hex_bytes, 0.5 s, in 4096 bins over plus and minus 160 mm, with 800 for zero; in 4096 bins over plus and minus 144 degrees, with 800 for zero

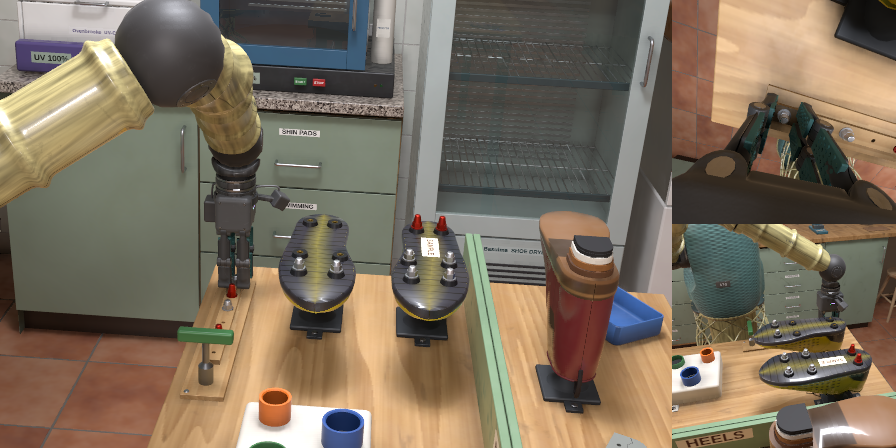R -129 726 1445, 1 100 1, -4 1 -100, 28. Camera 763, 2 40 92, 100 -5 0

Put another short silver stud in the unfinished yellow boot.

7FC7FA807800800800F0D
